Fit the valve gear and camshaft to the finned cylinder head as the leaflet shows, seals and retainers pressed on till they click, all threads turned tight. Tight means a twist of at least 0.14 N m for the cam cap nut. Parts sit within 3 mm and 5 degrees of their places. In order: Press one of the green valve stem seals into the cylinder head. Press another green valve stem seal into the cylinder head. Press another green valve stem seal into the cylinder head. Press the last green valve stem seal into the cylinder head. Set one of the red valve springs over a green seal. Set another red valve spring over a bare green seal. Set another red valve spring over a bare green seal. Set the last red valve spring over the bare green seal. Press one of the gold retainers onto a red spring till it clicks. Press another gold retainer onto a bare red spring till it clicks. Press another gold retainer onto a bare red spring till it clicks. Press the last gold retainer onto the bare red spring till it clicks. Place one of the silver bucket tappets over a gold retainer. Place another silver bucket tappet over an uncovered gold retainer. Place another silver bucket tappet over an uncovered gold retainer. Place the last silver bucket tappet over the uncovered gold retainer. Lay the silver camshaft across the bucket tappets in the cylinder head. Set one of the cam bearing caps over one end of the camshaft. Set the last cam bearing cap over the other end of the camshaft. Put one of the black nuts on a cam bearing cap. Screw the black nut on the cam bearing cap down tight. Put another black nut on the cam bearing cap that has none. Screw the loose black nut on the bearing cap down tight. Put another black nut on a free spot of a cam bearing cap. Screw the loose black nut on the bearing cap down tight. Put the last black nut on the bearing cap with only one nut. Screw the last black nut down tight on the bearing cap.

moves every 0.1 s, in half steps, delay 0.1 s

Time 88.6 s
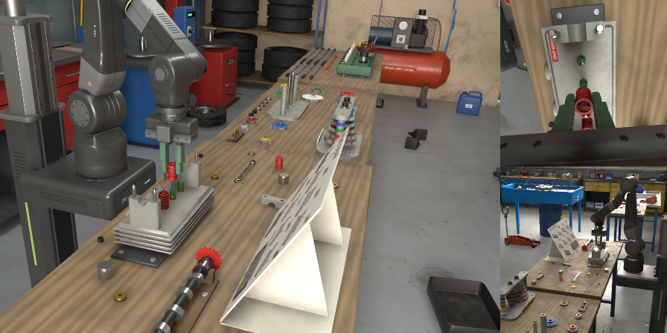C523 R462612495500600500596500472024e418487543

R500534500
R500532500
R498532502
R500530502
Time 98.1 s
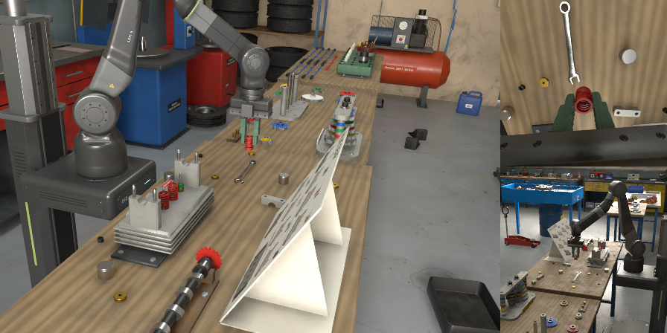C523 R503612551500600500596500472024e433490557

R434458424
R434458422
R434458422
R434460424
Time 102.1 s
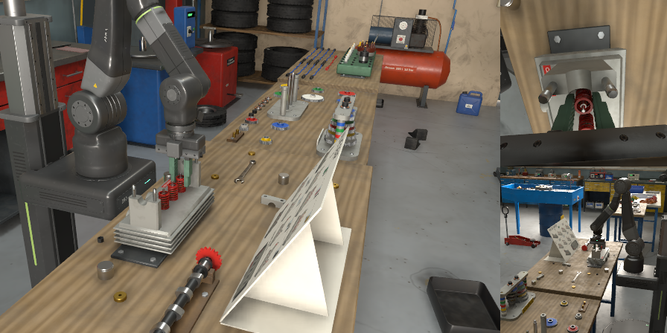C523 R465625506500600500596500472034e428489541

hold
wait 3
R498480500
R498454498
R498426490
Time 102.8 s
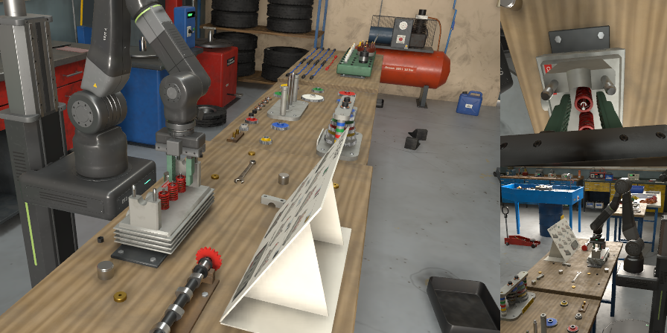C523 R465623506500600500596500472036e427489541

R493412476500500500506
R488420444
R484440414
R481460395
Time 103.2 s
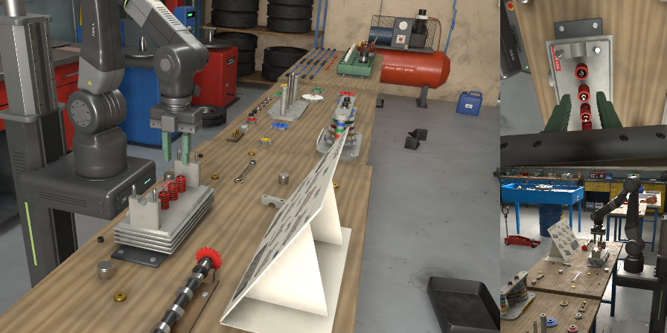C523 R463606498501600500596500472036e414486546

R479470389
R479476387
R479480387
R479494387
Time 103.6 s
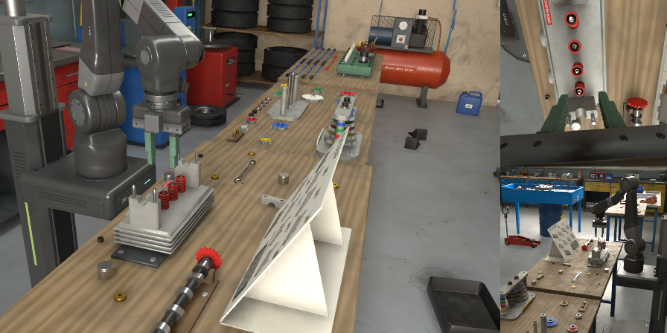C523 R458599471501600501596500472042e418488536

R477510389
R479534395
R481552401
R481564405
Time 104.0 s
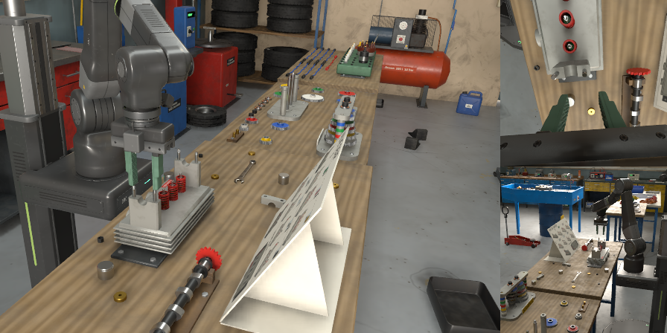C523 R454605449500600501596500472042e425493519

R481568409
R483570410
R483568412
R484568422
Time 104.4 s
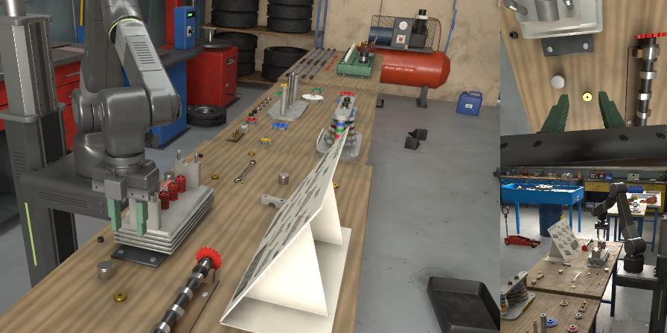C523 R450619429500600501596500472042e430504499

R486564438
R493556464
R498544488
R500524500
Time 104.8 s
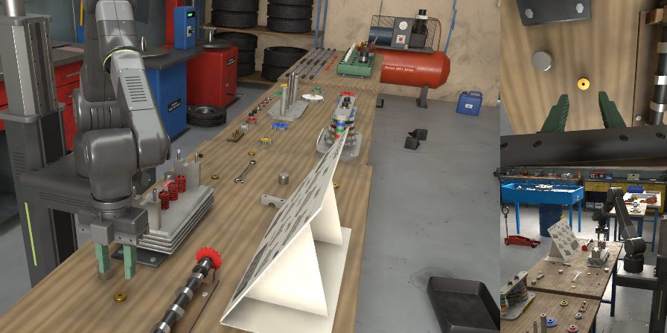C523 R448631420500600501596500472042e432511489

hold
hold
R498498504
R498502504
R500512504
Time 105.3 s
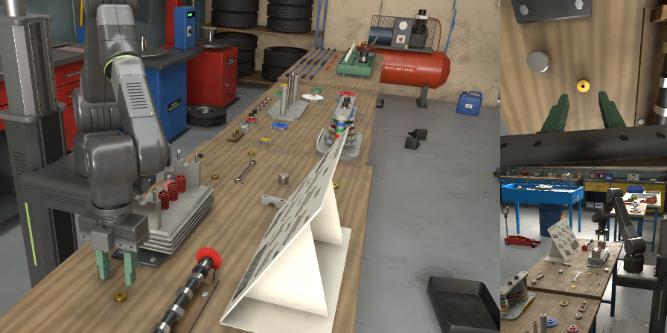C523 R448633420500600500596500472042e433513488

R500526506
R500536506
R500540506
R500536506
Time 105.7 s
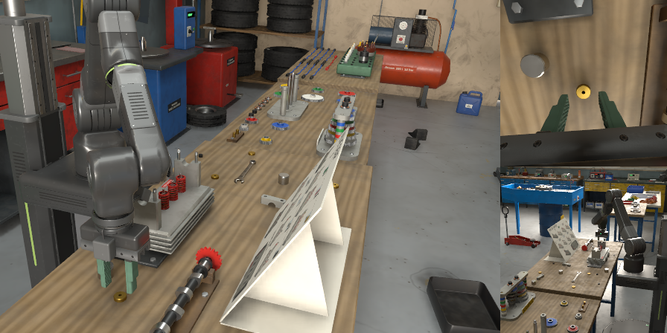C523 R448639421500600500596500472042e434515486

R500528504
R498514502
hold
hold
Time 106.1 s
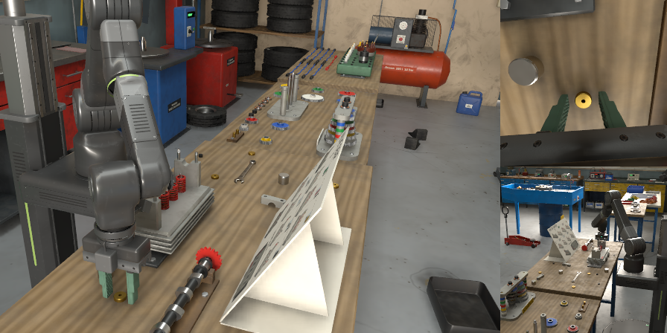C523 R448644421500600500596500472042e436518483

R500498502500500500460
R500498502500500500460
R500498502500500500460
hold
R498498502500500500467
hold
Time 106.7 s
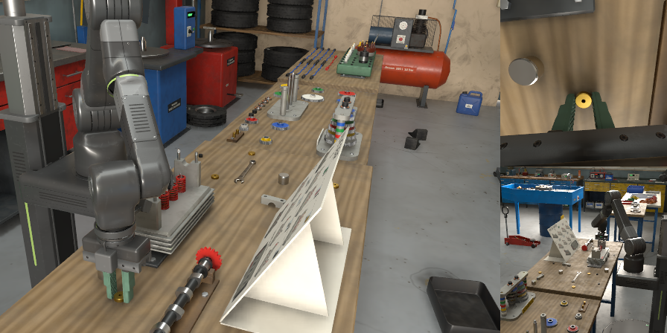C523 R448644421500600500596500472022e436518483

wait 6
R498498504
hold
hold
hold
R500476502
